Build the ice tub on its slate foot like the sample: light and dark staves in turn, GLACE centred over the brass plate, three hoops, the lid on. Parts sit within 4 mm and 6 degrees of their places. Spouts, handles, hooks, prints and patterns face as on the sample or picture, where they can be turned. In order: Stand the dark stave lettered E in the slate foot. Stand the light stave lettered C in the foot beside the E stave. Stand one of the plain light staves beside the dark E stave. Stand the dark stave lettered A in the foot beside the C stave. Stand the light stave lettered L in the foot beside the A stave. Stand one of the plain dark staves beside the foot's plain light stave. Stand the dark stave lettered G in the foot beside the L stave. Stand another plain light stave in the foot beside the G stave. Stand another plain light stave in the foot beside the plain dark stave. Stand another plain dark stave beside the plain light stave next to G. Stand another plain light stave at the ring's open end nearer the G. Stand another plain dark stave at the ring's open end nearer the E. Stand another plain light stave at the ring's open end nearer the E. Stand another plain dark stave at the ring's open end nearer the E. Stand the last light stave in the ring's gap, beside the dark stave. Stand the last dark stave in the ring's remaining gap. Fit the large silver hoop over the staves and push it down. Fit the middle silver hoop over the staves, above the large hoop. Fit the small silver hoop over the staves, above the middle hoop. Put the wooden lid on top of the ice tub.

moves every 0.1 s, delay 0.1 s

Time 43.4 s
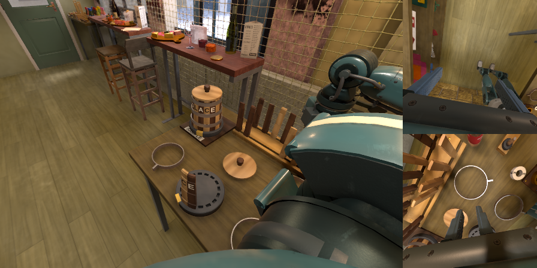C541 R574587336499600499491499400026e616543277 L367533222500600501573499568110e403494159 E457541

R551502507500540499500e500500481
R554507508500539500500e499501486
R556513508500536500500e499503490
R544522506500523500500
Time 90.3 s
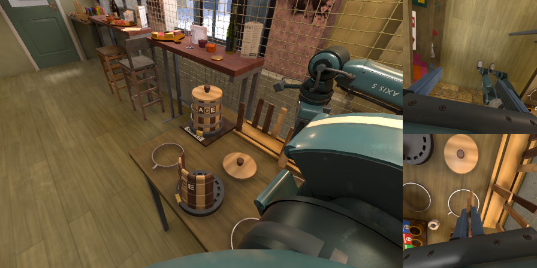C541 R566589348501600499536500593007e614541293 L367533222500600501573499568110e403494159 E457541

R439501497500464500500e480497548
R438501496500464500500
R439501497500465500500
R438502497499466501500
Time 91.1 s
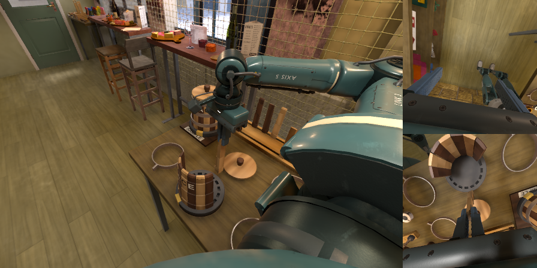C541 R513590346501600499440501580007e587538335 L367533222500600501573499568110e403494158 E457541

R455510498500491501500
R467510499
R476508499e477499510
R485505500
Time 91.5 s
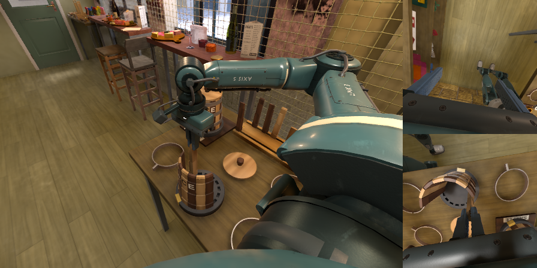C541 R494594345501600499427502569007e568539345 L367533222500600501573499568110e403494159 E457541

hold
R499500500
hold
hold
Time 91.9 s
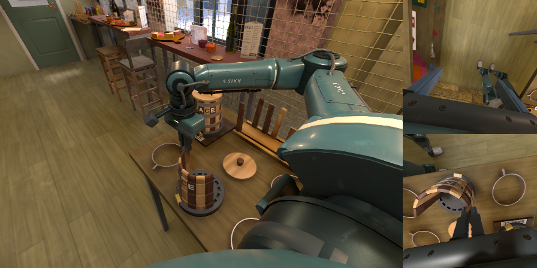C541 R490596345501600499428501569007e564539347 L367533222500600501573499568110e403494158 E457541

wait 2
R500501500
R500503500
R500506500
R500507500
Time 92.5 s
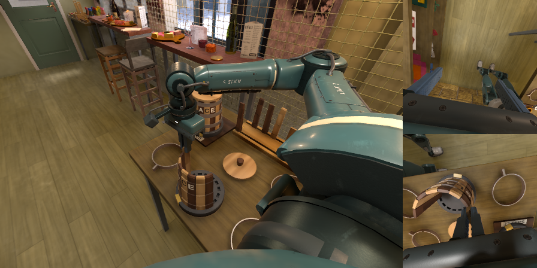C541 R490597345501600499428501569007e564539347 L367533222500600501573499568110e403494158 E457541

R500507500
hold
hold
hold
R500506500
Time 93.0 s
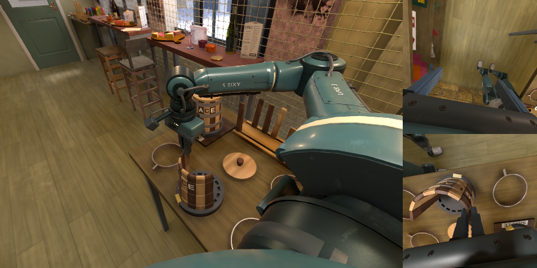C541 R490599345501600499428501569007e564539347 L367533222500600501573499568110e403494159 E457541

R500510500
R501511501
R501509501
R500508501
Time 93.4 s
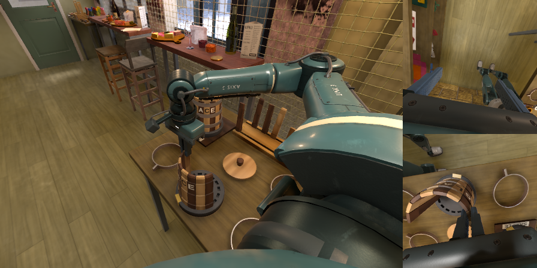C541 R490600345501600499428501569007e564540347 L367533222500600501573499568110e403494159 E457541

hold
hold
hold
R501505500
R501502500500500500519
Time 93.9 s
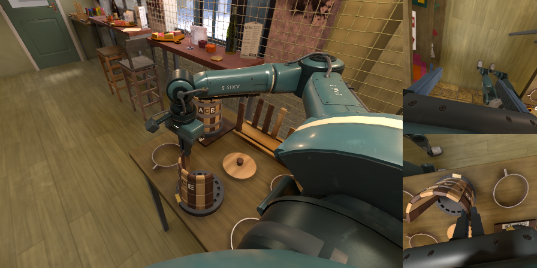C541 R489600345501600499428501569007e563540347 L367534222500600501573499568110e403494159 E457541

hold
R500501500
R500499500
hold
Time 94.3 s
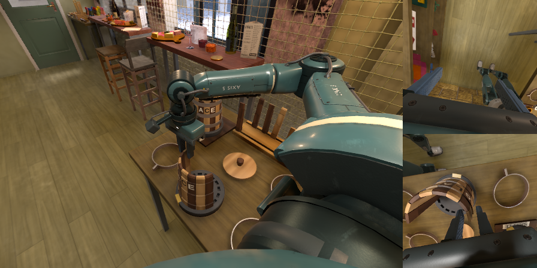C541 R490601345501600499428501569026e564540347 L367533222500600501573499568110e403494158 E457541

hold
hold
R500488500
R503475502
R517469510500505500500
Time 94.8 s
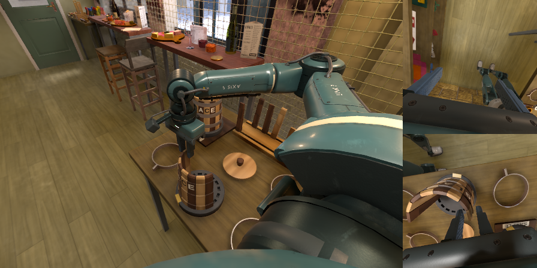C541 R490599345501600499428501569026e564540347 L367533222500600501573499568110e403494158 E457541

R533470519500512500500
R546478528500519500500
R552490531500524500500
R555497533500528499500
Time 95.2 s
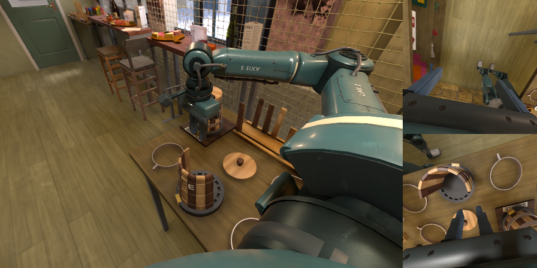C541 R502587352500600499439501580026e575537342 L367533222500600501573499568110e403494158 E457541

R555500534500530499500
R554502533500531499500
R554502533501533500500
R554501533501534500500e519503482
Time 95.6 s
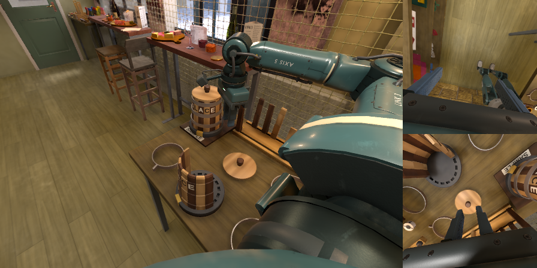C541 R525586367501600499479501598026e590538332 L367533222500600501573499568110e403494158 E457541

R555501533500534500500e514504485
R554501533500533500500e511503489
R553501533501531499500e507501493
R553502533501530499500e503500498
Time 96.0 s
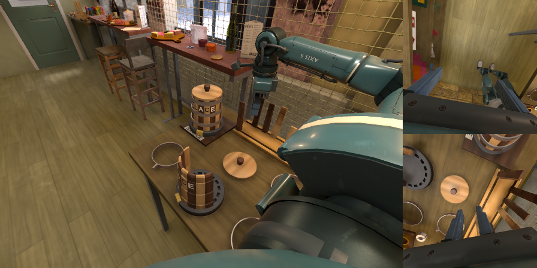C541 R549586381500600499529501596026e597538325 L367532222500600501573499568110e403493159 E457541

R554503534500529500500e499500502
R552508533500525500500
R549515531500521499500
R537524523501513499500
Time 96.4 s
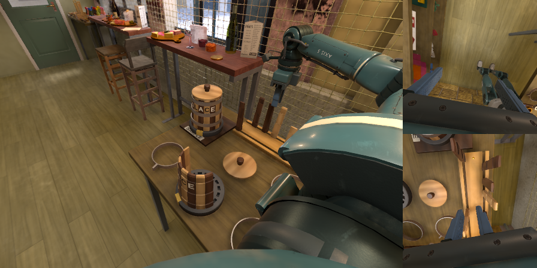C541 R572587395500600499566501575026e597538325 L367532222500600501573499568110e403493159 E457541

R523529515
R510528508
R502523503
R499514501500500500500
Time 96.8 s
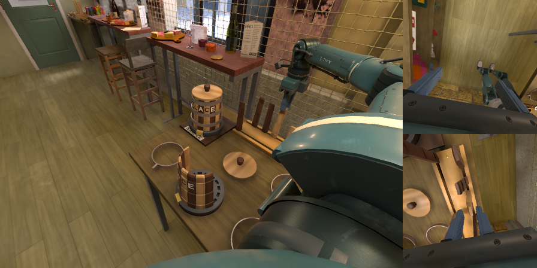C541 R584598402501600499575500566026e594538328 L367532222500600501573499568110e403493159 E457541

hold
hold
hold
R499500500500500500474
hold
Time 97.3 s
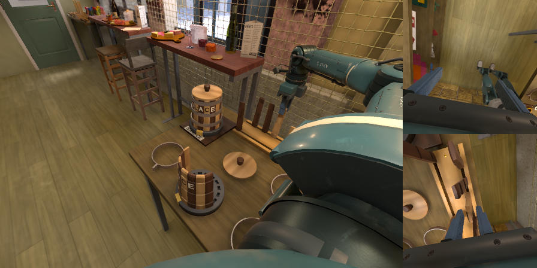C541 R584602402501600499575500566026e593539329 L367532222500600501573499568110e403493159 E457541

R500500500
hold
hold
hold
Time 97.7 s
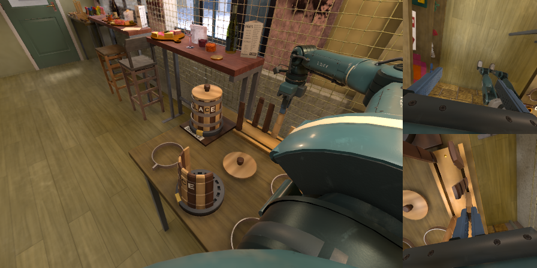C541 R584602402501600499575500566007e593539329 L367532222500600501573499568110e403493159 E457541

R500495499
R500486499
R496475496500499500500
R489466490500497500500
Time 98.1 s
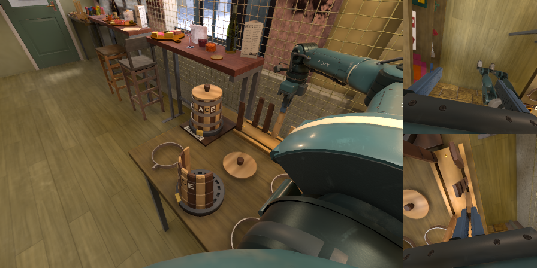C541 R584599402500600499575500566007e594538328 L367532222500600501573499568110e403493159 E457541

R479470479500491500500
R469482466500482500500e516502481 Le499500500
R462494458500475500500
R458500457500471500500
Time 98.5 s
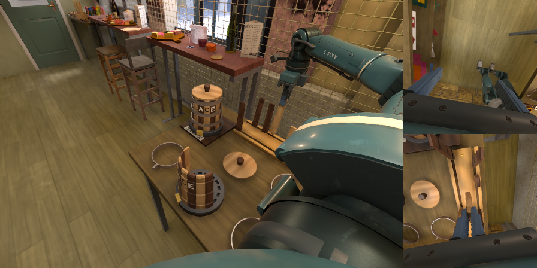C541 R575588393501600500564499576007e599538323 L367532222500600501573499568110e403494159 E457541

R457502456499467500500
R458502456499465500500
R458502455499464500500e504502494
R457503455499463500500e501502498
